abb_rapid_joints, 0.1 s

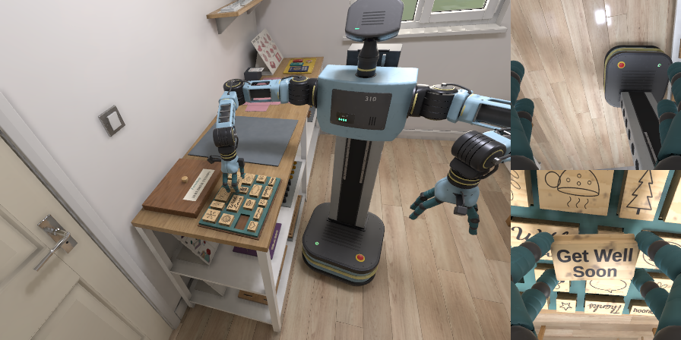R joints 92 82 -97 110 -91 86 13, 415 -389 83, -1 0 -100, -97 -25 1, 65, tips 18 -41 131, 19 39 131, -19 40 131, -19 -41 131. L joints 99 68 -87 113 97 -99 135, 431 286 181, 0 0 -100, 0 -100 0, 112, tips 19 66 131, 19 -66 131, -19 -66 131, -19 66 131. Torso joints 664. Base. Camera 1023 110 777, -65 -42 -64, -45 88 -12
T_ROB_R: MoveAbsJ [91.8,82.3,-97.0,109.9,-91.2,85.7,13.2], vmax, fine, tool0;
T_ROB_R: g_MoveTo 64.7;
T_ROB_R: Set_thumb [18.5,-41.5,130.9];
T_ROB_R: Set_index [18.6,39.5,131.2];
T_ROB_R: Set_middle [-18.6,39.6,131.2];
T_ROB_R: Set_ring [-18.6,-41.5,131.2];
T_ROB_L: MoveAbsJ [98.6,68.0,-87.3,112.6,97.1,-98.5,135.2], vmax, fine, tool0;
T_ROB_L: g_MoveTo 111.7;
T_ROB_L: Set_thumb [18.6,66.1,131.0];
T_ROB_L: Set_index [18.6,-66.1,131.0];
T_ROB_L: Set_middle [-18.6,-66.1,131.0];
T_ROB_L: Set_ring [-18.6,66.1,131.0];
Set_torso [664.4];
Set_base [0.0,0.0,0.0];

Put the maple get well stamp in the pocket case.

T_ROB_R: MoveAbsJ [90.8,67.8,-95.9,99.1,-90.5,84.9,20.2], vmax, fine, tool0;
T_ROB_R: g_MoveTo 49.8;
T_ROB_R: Set_thumb [18.4,-31.6,130.7];
T_ROB_R: Set_index [18.6,23.9,129.8];
T_ROB_R: Set_middle [-18.6,24.0,129.8];
T_ROB_R: Set_ring [-18.6,-25.6,130.1];
Set_base [-0.1,-0.1,0.0];
